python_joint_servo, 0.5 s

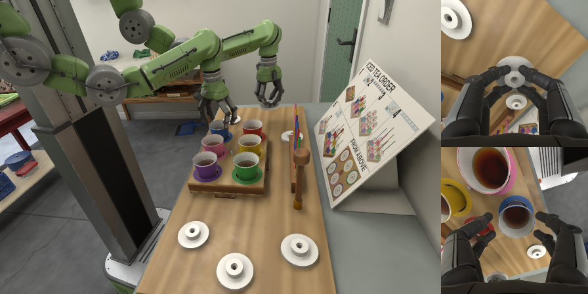R joints -48 3 40 61 133 130 16, 388 144 126, 0 0 -100, -96 26 0, 72, tips 19 -44 147, 18 44 147, -18 44 146, -18 -44 147. L joints 20 8 33 61 44 -126 -116, 521 362 107, 1 0 -100, 76 65 1, 11, tips 19 14 146, 18 -14 145, -18 -11 145, -18 12 145. Torso joints 819. Base. Camera 718 -547 524, -37 75 -55, 92 36 -12
right.servo_j([-0.838, 0.056, 0.699, 1.061, 2.314, 2.276, 0.279])
right.gripper.move(0.072)
right.move_thumb(0.019, -0.044, 0.147)
right.move_index(0.018, 0.044, 0.147)
right.move_middle(-0.018, 0.044, 0.146)
right.move_ring(-0.018, -0.044, 0.147)
left.servo_j([0.355, 0.134, 0.577, 1.060, 0.774, -2.198, -2.016])
left.gripper.move(0.011)
left.move_thumb(0.019, 0.014, 0.146)
left.move_index(0.018, -0.014, 0.145)
left.move_middle(-0.018, -0.011, 0.145)
left.move_ring(-0.018, 0.012, 0.145)
torso.move(0.819)
base.move(0.000, 0.000, 0.000)

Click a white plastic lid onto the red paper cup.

right.servo_j([-0.604, 0.094, 0.762, 0.995, 2.274, 2.341, 0.046])
right.move_thumb(0.018, -0.044, 0.147)
right.move_index(0.018, 0.043, 0.147)
right.move_ring(-0.018, -0.045, 0.147)
left.servo_j([0.139, -0.085, 0.938, 1.089, 1.005, -2.527, -1.571])
left.gripper.move(0.009)
left.move_thumb(0.019, 0.012, 0.146)
left.move_index(0.018, -0.013, 0.144)
left.move_middle(-0.018, -0.012, 0.146)
left.move_ring(-0.018, 0.013, 0.146)
